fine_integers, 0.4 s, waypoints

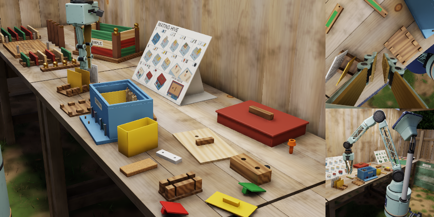R 620 -84 158, -4 -2 -100, -100 -8 4, 16. Base. Camera -807 -1092 634, 84 39 -37, 42 -91 0
61963,-8350,15828,22794,-20995,-273,1564,0,0,0

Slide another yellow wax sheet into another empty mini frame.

69070,2949,13665,18072,-25372,-615,1564,5,6,-1
